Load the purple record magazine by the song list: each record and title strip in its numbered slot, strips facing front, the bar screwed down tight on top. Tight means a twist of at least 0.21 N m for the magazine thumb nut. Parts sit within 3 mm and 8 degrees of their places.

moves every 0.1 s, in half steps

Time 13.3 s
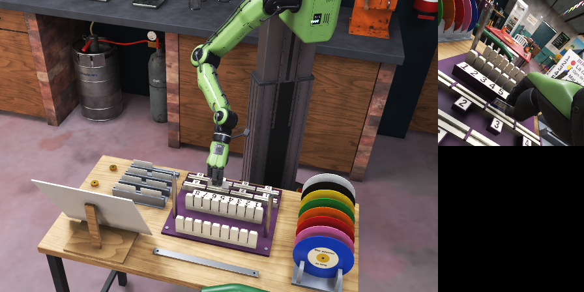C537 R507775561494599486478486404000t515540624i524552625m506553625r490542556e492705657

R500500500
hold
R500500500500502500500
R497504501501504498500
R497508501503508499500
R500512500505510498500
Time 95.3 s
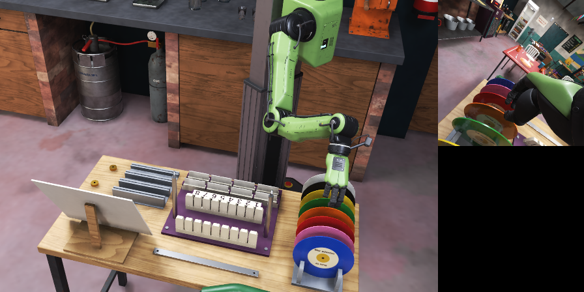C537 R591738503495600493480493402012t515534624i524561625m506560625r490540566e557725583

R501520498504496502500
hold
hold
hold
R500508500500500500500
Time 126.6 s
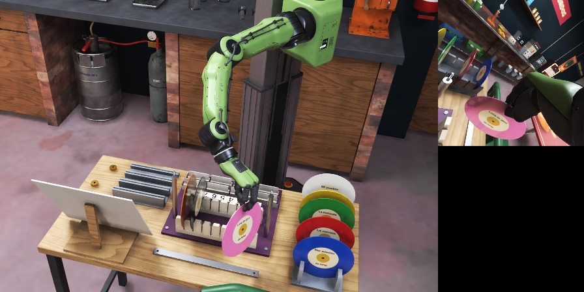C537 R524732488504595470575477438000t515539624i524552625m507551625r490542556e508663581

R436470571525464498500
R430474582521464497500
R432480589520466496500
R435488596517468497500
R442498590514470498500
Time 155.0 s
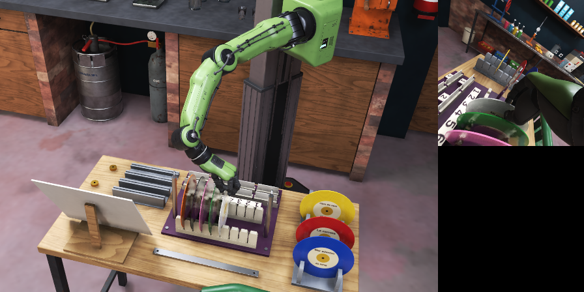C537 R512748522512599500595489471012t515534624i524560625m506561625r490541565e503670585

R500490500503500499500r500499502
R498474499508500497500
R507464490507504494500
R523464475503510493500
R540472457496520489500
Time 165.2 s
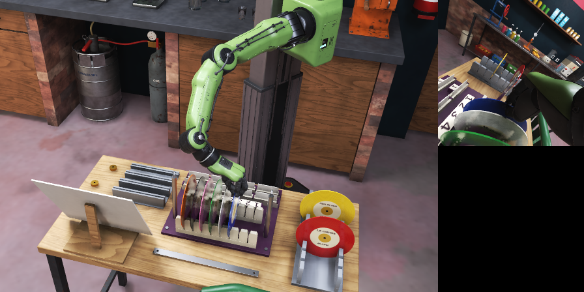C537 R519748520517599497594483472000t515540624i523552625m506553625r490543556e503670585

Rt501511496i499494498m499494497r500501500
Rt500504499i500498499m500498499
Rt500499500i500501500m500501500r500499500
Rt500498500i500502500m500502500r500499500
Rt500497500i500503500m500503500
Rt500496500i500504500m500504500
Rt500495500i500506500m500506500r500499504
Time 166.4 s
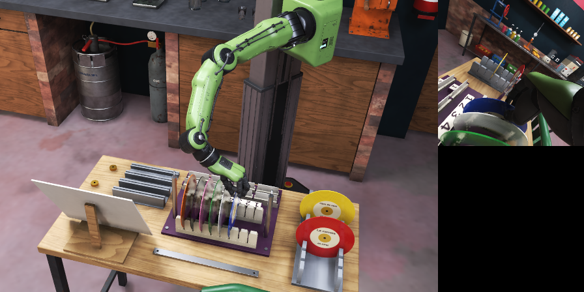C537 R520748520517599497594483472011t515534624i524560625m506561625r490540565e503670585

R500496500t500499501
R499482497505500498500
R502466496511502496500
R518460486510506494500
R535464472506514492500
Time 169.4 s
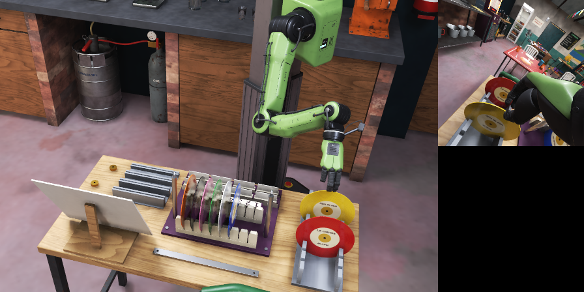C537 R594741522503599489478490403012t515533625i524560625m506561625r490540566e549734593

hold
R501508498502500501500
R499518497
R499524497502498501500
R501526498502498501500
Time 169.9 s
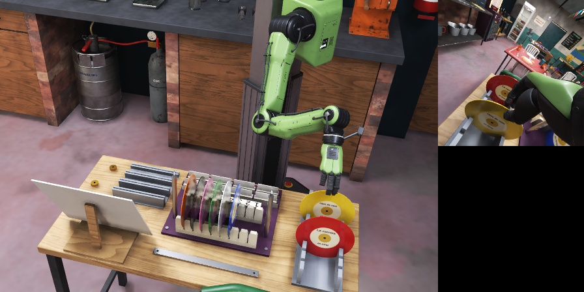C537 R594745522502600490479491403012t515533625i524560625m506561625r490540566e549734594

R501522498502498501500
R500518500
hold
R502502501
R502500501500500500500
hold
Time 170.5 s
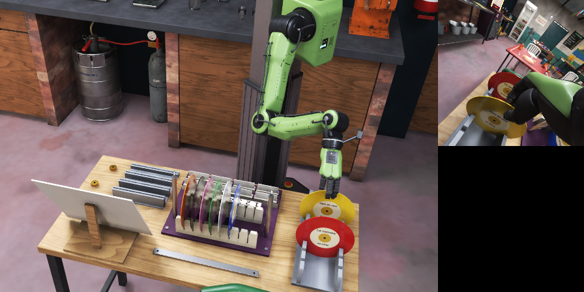C537 R594748522502600491480492402012t515533625i524560625m506561625r490540566e549735595

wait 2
Rt500506500i500495500m500495500
hold
Rt500507500i500495500m500495500
Rt500506500i500495500m500495500
R500490500i500495500m500495500
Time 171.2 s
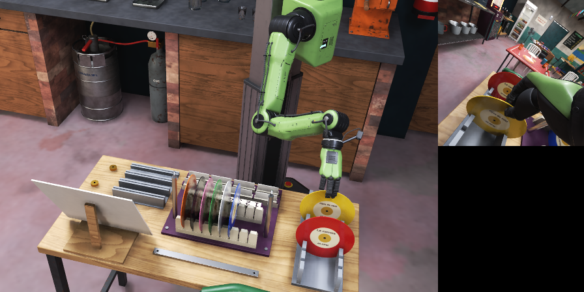C537 R594748522502600491480492402001t515540625i524555626m506555626r490540566e549735596

R500472500498502499500t500504498i500498499m500499499
R499454502495504497500t501511496i499496498m500497498r500501498
R496440503494504499500t502518493i498494497m499495496r500500497
R496432503488502497500t502519492i498492496m499493496
R496436505480498495500t502518493i498491496m499492496r500500497
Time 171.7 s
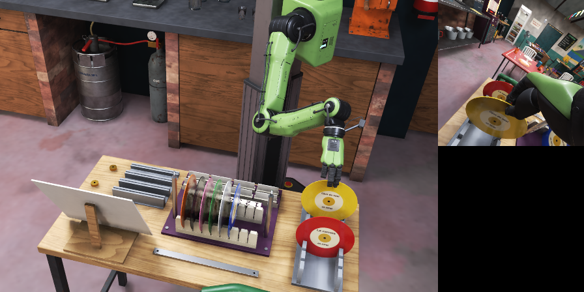C537 R593737522503599487477488403000t515542624i524554626m506554625r490540564e549732592

R496446505472492494500r500500497
R497454505465488490500
R503460504462484487500r500500497
R505464503463482485500
R507468499466478484500
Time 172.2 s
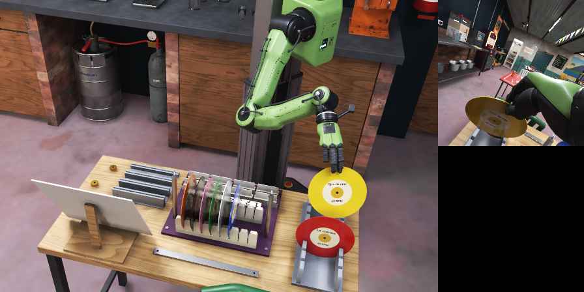C537 R594722522517589457485459410000t515542624i524554625m506554625r490540559e532728594

R508470493467474485500r500501498
R506470487472470485500
R504470482476468484500
R502470472484462488500r500501498
R502468463491458491500
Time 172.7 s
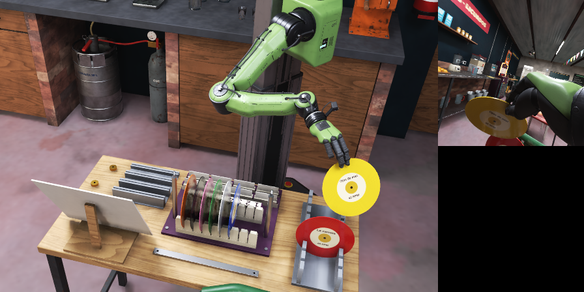C537 R596713517542573446503439421000t515542624i524554625m506554625r490542557e507705593

R497468454498458495500
R491472449504460500500
R482472449509460504500
R474470452512462508500
R464470459513464510500
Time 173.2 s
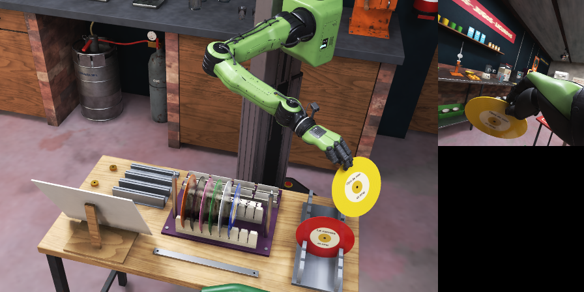C537 R594707506558574466530442424000t515542624i524554625m506554625r490542556e503667585

R455468468515464511500
R445464476516466514500
R434460485517468517500
R426458494516468518500
R420458502517470519500
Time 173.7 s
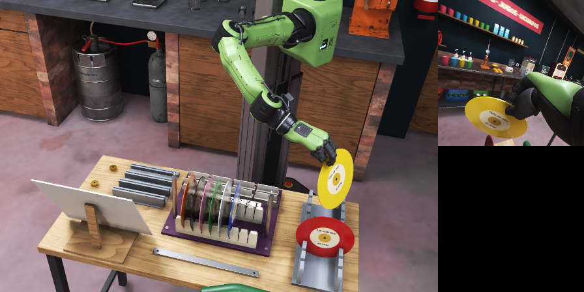C537 R576696500552585498562460433000t515542624i524554625m506554625r490542556e511649581

R412458509517472521500
R405458519516470523500
R404464526513472524500
R409474528509474522500
R416490529507478519500
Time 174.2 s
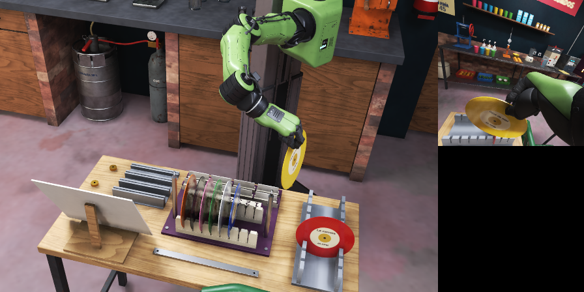C537 R551687505532593520583483448000t515542624i524554625m506554625r490542556e519643577

R424508530504480515500i497490496r499501500
R434530527500480513500
R443554522496480509500
R454574518493482506500
R462590515489484504500
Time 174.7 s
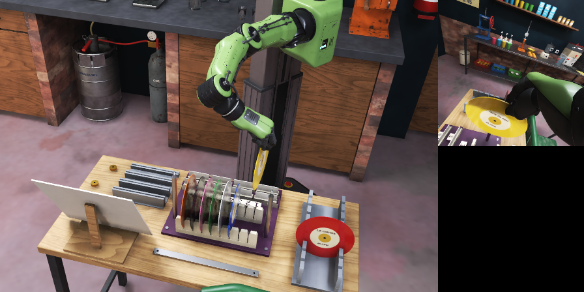C537 R533697511519596522593491463000t515542624i524554625m506554625r489543556e519650575

R469598514488486501500
R476604513487488500500
R482598514484492501500
R488586512486494502500e476528513
R493570510488494501500
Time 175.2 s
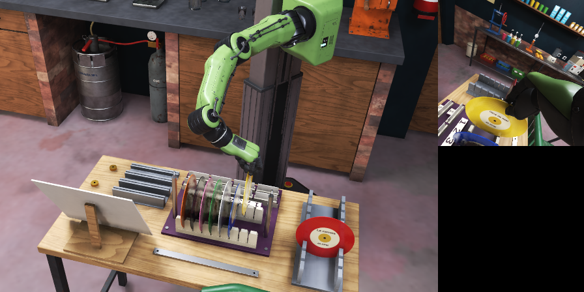C537 R527723515516598512596488474000t515542624i524554625m506554625r489543556e512659578

R497554507491498500500
R501530503
R501512503
R502502501499500502500
hold
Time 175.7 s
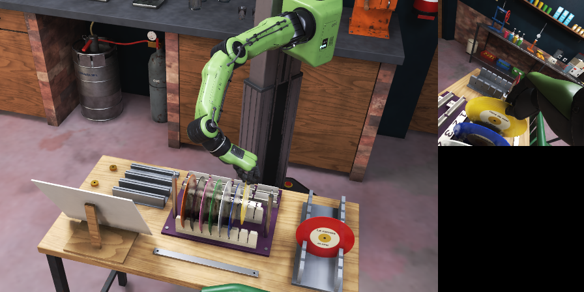C537 R526731516516598508596487475000t515542624i524554625m506554625r489543556e511662579

R500498500
R500504500
R497514501501504503500
R498522504
R500526504499502502500
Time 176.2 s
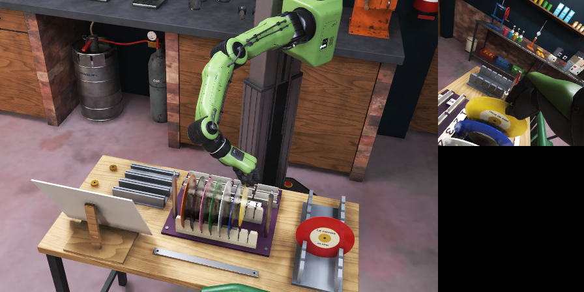C537 R526734516514599508596489474000t515542624i524554625m506554625r489543556e510663579

R500530504496500503500
R500534504495500502500
R502538505493500501500
R501540507491502500500
R502538505493502501500
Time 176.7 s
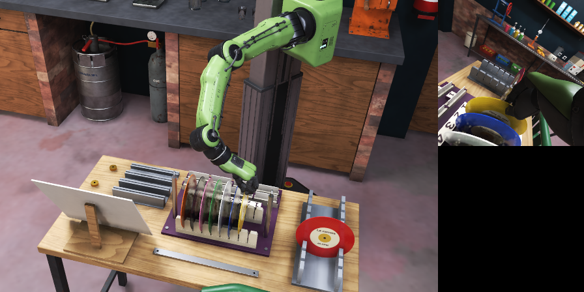C537 R526744517513599503596489474000t515542624i524554625m506554625r489543556e508665581

R502530505495504502500
R501520503
hold
hold
R500500500500500500500
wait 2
Rt502512496i498492497m500494497
Rt501504499i499497499m500498499
Rt500499500i500501500m500501500
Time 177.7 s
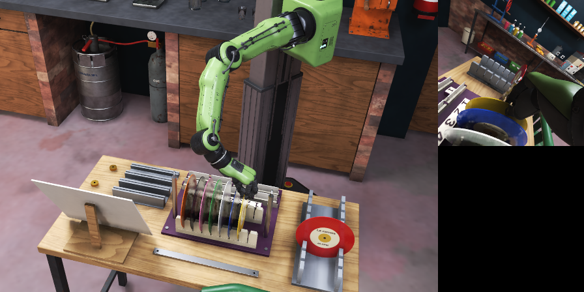C537 R526748518512599500595489472000t515542624i524553625m506554625r489543556e507667582

Rt500498500i500503500m500502500
Rt500497500i500504500m500503500
Rt500496500i500504500m500504500
Rt500494500i500504500m500505500r500498504
Rm500503500r500499505
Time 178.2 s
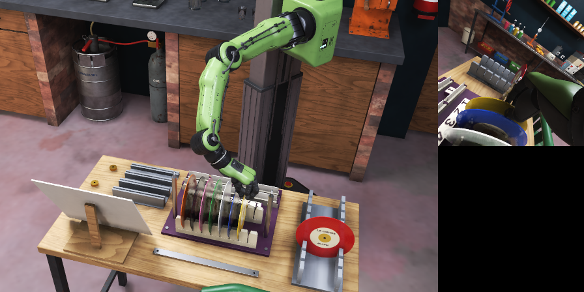C537 R526748518512599500595489472007t514537625i524559625m506559625r489543556e507667582

Rr501499505
Rr501499506
hold
Rt501499500r500499504
R501496498
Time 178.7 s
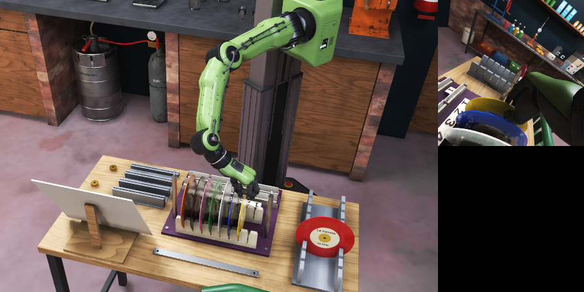C537 R526748518512599500595489472011t515534624i524560625m506561625r490540565e507667582

R501482498505500498500
R502468496511502496500
R510460489509508491500
R521460479504516486500
R535474468498526481500
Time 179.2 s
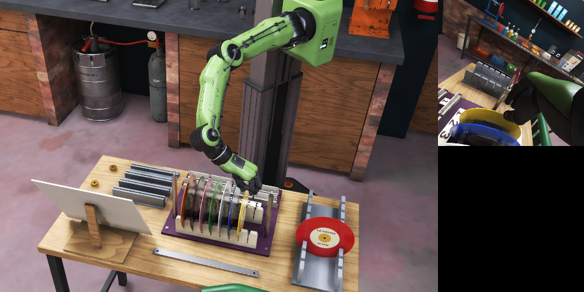C537 R529740515518598504593485465012t515533625i524560625m506561625r490540566e507665581

R548488459492534479500
R560502453487540476500
R569512451482544476500
R577518454482546478500
R579518460480546482500
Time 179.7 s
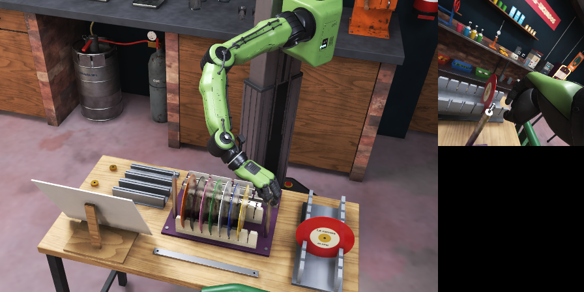C537 R546740503535592483569462438012t515533625i524560625m506561625r490540566e502673587

R575516467480548486500
R573512477481550489500
R569506486482550491500
R563502492485550495500
R558498499487552499500
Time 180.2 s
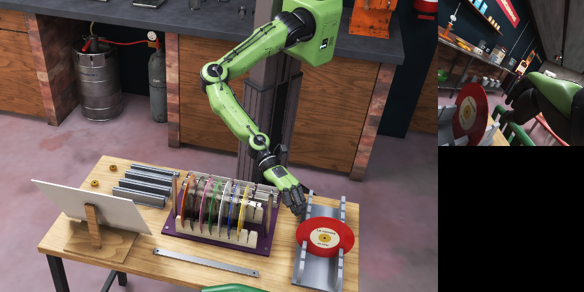C537 R564742496529584453532446422012t515533625i524560625m506561625r490540566e501694594

R555492500495552502500
R556488498505550504500
R554484492515548505500
R552482489526544506500
R545480488535536505500
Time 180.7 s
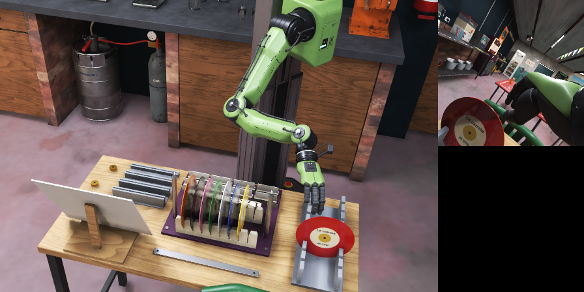C537 R578739495503588453496453412012t515533625i524560625m506561625r490540566e527724593

R536482488540530503500
R527486490540524503500
R519492491537518502500
R513498495529512500500
R507514499516506499500
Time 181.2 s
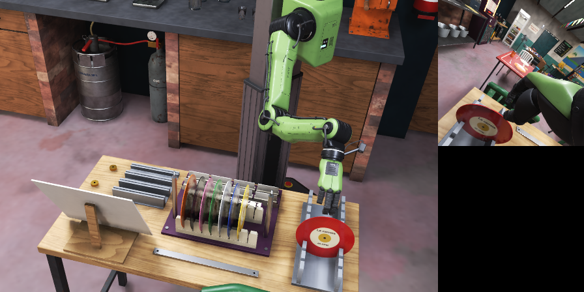C537 R585737494495599484479483404012t515533625i524560625m506561625r490540566e554722581

R500528500
R497522501
hold
R500500500
hold
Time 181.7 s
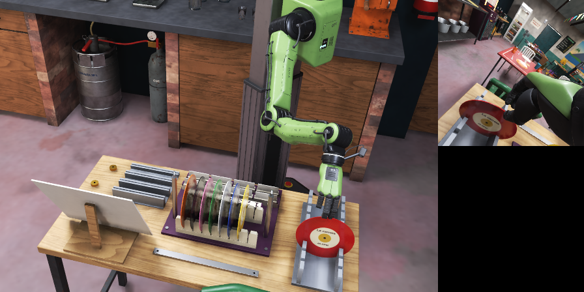C537 R585741494496599488477488403012t515533625i524560625m506561625r490540566e554723581

hold
R498508499
R498518499
R500524500
R500524500
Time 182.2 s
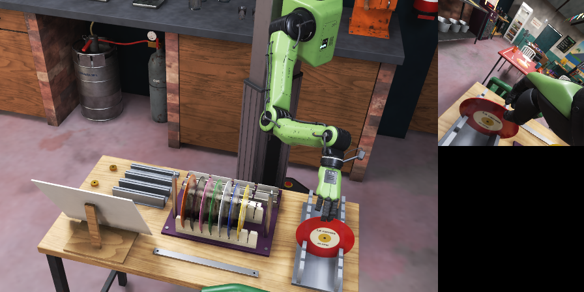C537 R585744494496599488477488403012t515533625i524560625m506561625r490540566e554724582

R500522500500500500500
R500518500
R502508501500500500500
R502502501
hold
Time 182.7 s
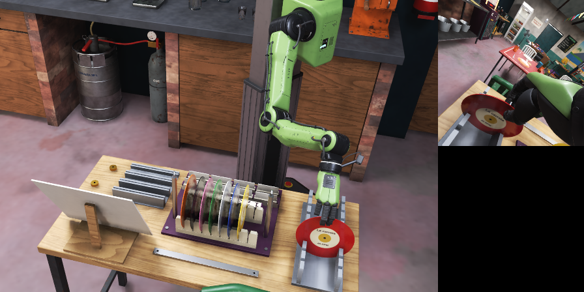C537 R585748494496599489477488403012t515533625i524560625m506561625r490540566e554725583

hold
Rt500506500i500496500m500495500
hold
Ri500496500
Rt500505500i500495500m500495500
Rt500505500m500495500
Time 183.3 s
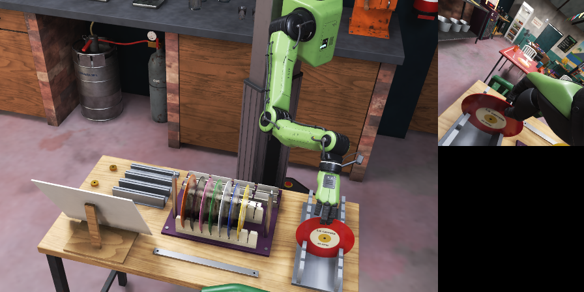C537 R585748494496599489477488403000t515539625i524555625m506555626r490540566e554725583

Ri500495500m500495500
R500490500t500505498i499499499m500499499
R501472498t501512495i499496498m500496497r500500498
R503452499t502518492i498494496m500494495r500500497
R504438502499502502500t502518493i498492497m500492496
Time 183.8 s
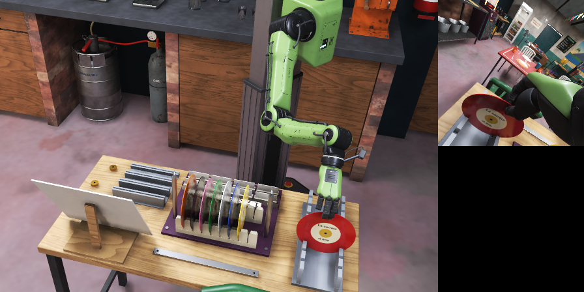C537 R585741493496599488477488403000t516542624i524554625m506554625r490540563e554723581

R498436499493500501500m499492496r500500497
R490450498482496500500t501516494r500500497
R483468499471492500500
R477480498463490498500r500500497
R473486496460486497500
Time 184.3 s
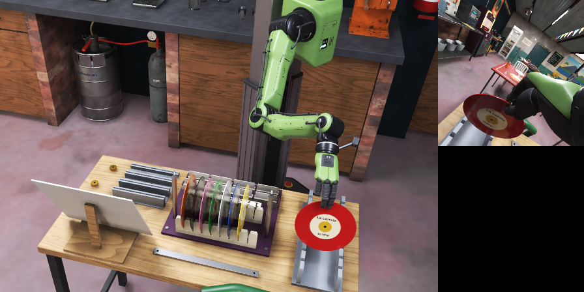C537 R581730492498594465483465408000t515542624i523554625m506554625r490540559e545723583

R469490496459482494500
R465490495461478493500r500501498
R461488493466474493500
R456484490471468491500
R451480486479462492500r500501499
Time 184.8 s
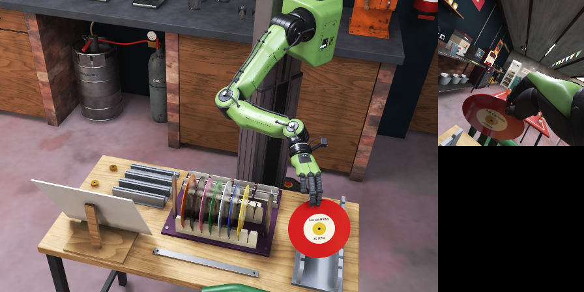C537 R571726488516578439500438421000t515542624i523554625m506554625r490541557e515712591

R450472483490458493500
R456466481500456496500
R461460479507456499500
R460454481513458500500
R460448486519460502500
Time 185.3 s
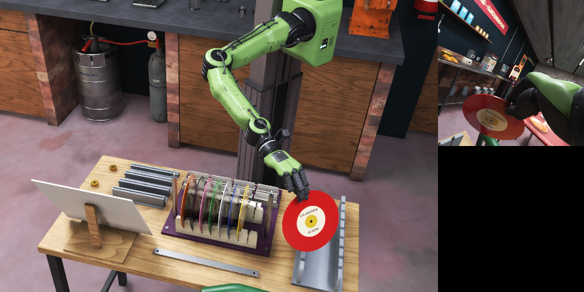C537 R560716484540580454530442425000t515542624i523554625m506554625r490542556e502676587

R458446496520462505500
R455442506521462508500
R453436515523464508500
R452432526524466511500
R450430536524466514500
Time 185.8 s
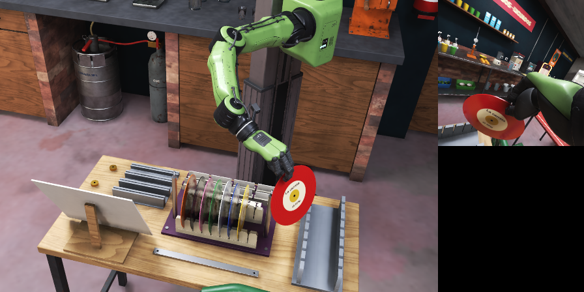C537 R547700488543589486559461429000t515542624i523554625m506554625r490542556e509655581

R449434547524466516500
R448442555523466517500
R450458558520468518500
R458480557515468516500
R467508551509470513500
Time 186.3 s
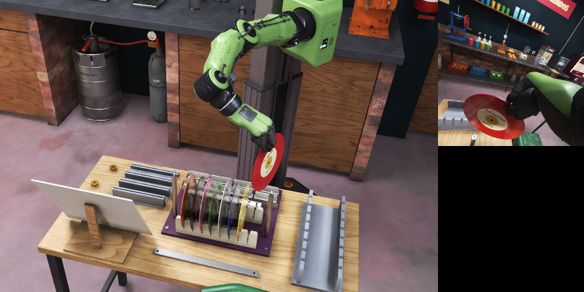C537 R535689502530595510580481443000t515542624i523554625m506554625r490542556e517648577

R477538540506472511500
R488566530500474509500
R499588522493474506500
R504602515489478506500
R507608514487480505500
